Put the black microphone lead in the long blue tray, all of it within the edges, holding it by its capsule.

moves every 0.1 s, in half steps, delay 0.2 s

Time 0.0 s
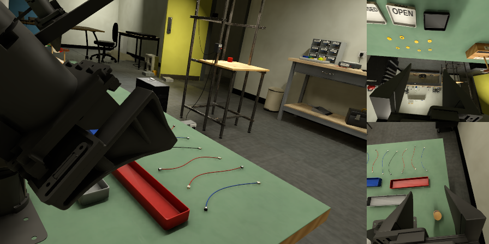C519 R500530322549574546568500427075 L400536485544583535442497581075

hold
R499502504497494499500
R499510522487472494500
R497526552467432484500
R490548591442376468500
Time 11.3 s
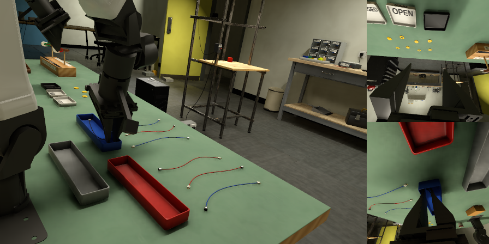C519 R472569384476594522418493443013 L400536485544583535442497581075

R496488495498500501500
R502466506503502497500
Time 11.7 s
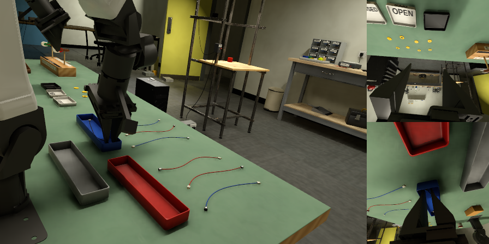C519 R472569383475595521418491443013 L400536485544583535442497581075

R499378498
R491364482
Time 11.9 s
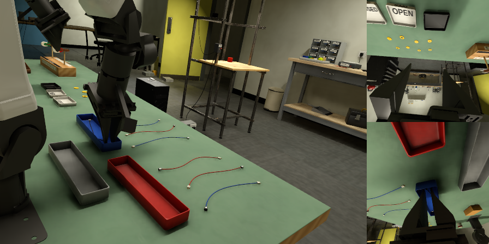C519 R472566383476594522418492444013 L400536485544583535442497581075

R482368462
R474380446492500503540
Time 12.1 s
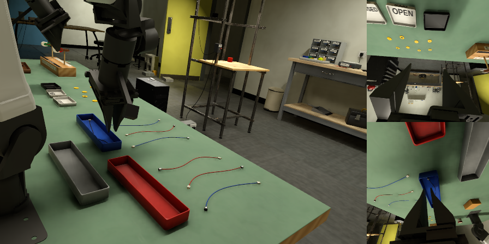C519 R473555385479594527417497444013 L400536485544583535442497581075

R471404442491500503540
R474428446489500504540
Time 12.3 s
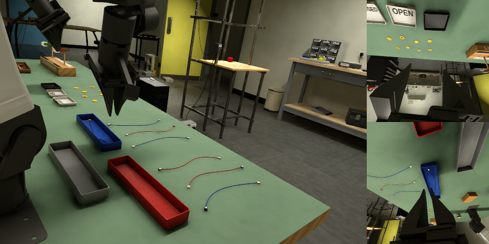C519 R472547383479594528417498444028 L400536485544583535442497581075

R478454457491500503536
hold
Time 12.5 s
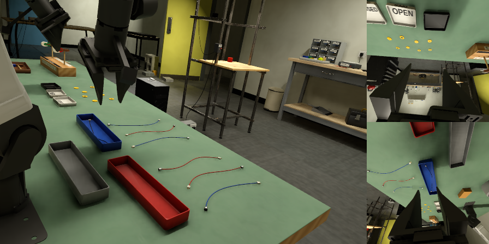C519 R471542380478594527417497444068 L400536485544583535442497581075

R491482480
hold
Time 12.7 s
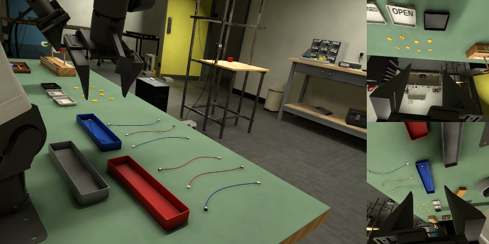C519 R469541378477594524417494444075 L400536485544583535442497581075

hold
hold
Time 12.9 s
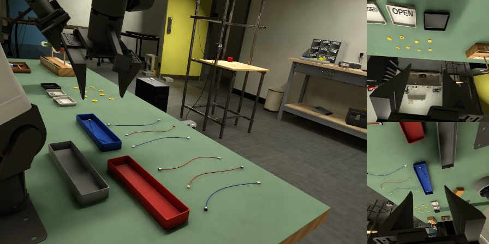C519 R469541377476594523417493444075 L400536485544583535442497581075

hold
hold
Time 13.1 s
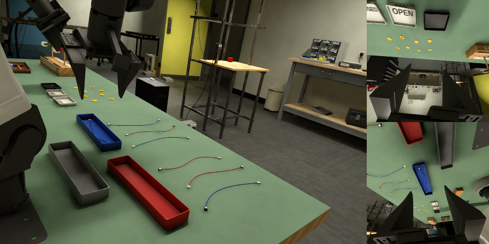C519 R469541377476594523417493444075 L400536485544583535442497581075

hold
hold
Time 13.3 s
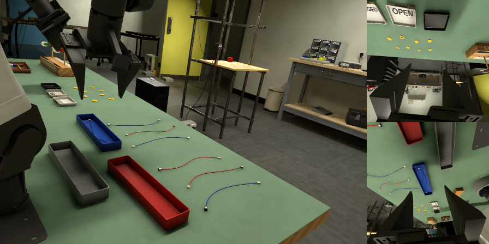C519 R469541377476594523417493444075 L400536485544583535442497581075

hold
hold
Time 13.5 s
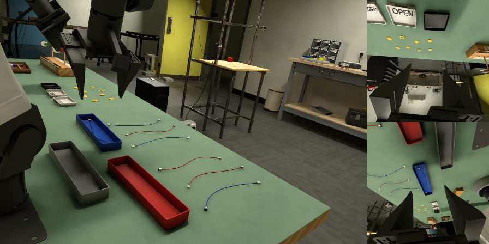C519 R469541377476594523417493444075 L400536485544583535442497581075

hold
hold
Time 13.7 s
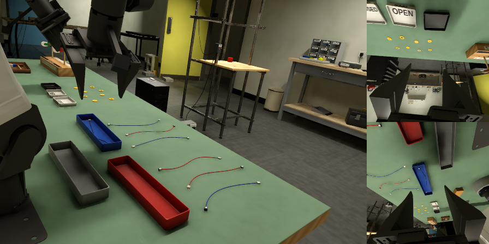C519 R469541377476594523417493444075 L400536485544583535442497581075

hold
hold
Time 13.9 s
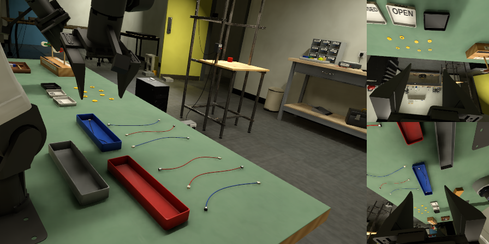C519 R469541377476594523417493444075 L400536485544583535442497581075

hold
hold
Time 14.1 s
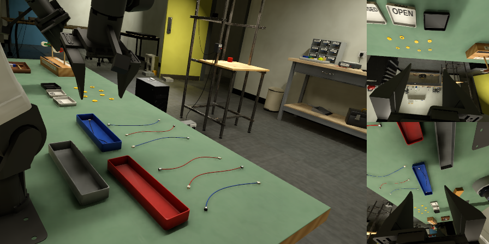C519 R469541377476594523417493444075 L400536485544583535442497581075

hold
hold
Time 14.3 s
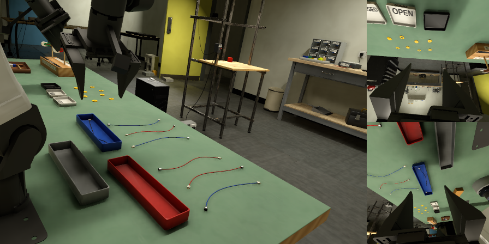C519 R469541377476594523417493444075 L400536485544583535442497581075

done
